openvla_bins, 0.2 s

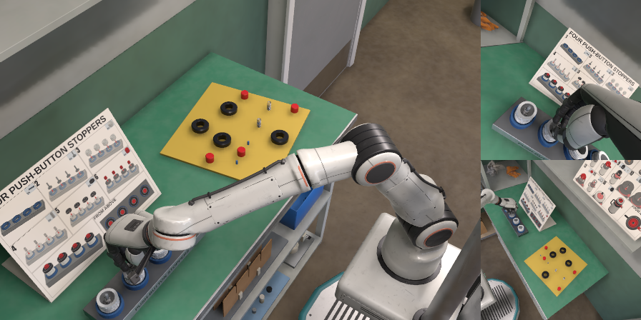R -262 256 1263, -4 66 75, -82 -45 35, 6, tips 21 53 177, 33 81 178, 9 79 178, -14 58 87, -30 57 78. Base. Camera 1201, 0 -67 -74

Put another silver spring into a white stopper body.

128 128 128 128 128 128 14 128 126 128 128 131 128 128 131 129 128 128 128 128 128 128 128 128 128
